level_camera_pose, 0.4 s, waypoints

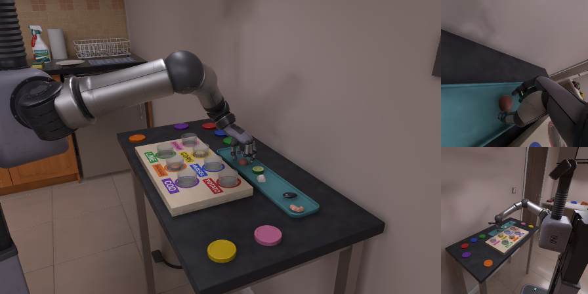R 63 454 961, 0 100 -1, 89 0 -45, 26, tips 13 12 104, 12 66 105, 5 37 62, -8 34 55. Base. Camera 1336, -1 40 92, 100 2 0
R516614490500600499589500455026t500500500i500500500m500500500r500500500 B500500500

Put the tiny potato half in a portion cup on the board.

R516615490500600499589500455027m500500499r500500499
